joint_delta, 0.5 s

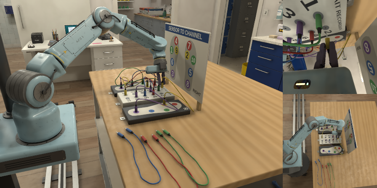R joints -42 58 -32 71 -26 84 92, 623 179 95, -6 -53 -85, 100 -10 0, 10. Torso joints 516. Base. Camera 204 -741 480, 29 87 -41, 95 -32 0

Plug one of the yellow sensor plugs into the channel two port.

R500511503506510482512495 B500500500
